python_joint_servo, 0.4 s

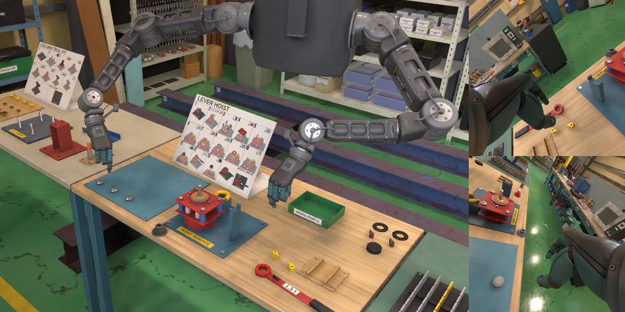R joints 8 81 -37 81 127 -43 -78, 436 -530 174, 0 0 -100, 70 72 0, 26, tips 15 18 124, 15 76 125, 6 43 74, -10 40 66. L joints 41 43 -76 117 21 -63 55, 446 75 193, -1 0 -100, -92 39 1, 17, tips 15 -25 125, 15 -69 125, 6 -43 74, -10 -40 66. Torso joints 607. Base. Camera 1581 371 947, -83 -32 -46, -37 93 2
right.servo_j([0.136, 1.407, -0.648, 1.413, 2.224, -0.742, -1.353])
right.gripper.move(0.026)
right.move_thumb(0.015, 0.018, 0.124)
right.move_index(0.015, 0.076, 0.125)
right.move_middle(0.006, 0.043, 0.074)
right.move_ring(-0.010, 0.040, 0.066)
left.servo_j([0.721, 0.758, -1.319, 2.041, 0.367, -1.107, 0.956])
left.gripper.move(0.017)
left.move_thumb(0.015, -0.025, 0.125)
left.move_index(0.015, -0.069, 0.125)
left.move_middle(0.006, -0.043, 0.074)
left.move_ring(-0.010, -0.040, 0.066)
torso.move(0.607)
base.move(0.000, 0.000, 0.000)

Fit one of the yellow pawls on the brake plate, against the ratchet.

right.gripper.move(0.027)
right.move_middle(0.006, 0.043, 0.075)
left.servo_j([0.635, 0.714, -1.348, 1.889, 0.262, -0.974, 0.968])
left.gripper.move(0.008)
left.move_thumb(0.015, -0.030, 0.124)
left.move_index(0.015, -0.065, 0.125)
left.move_middle(0.006, -0.044, 0.074)
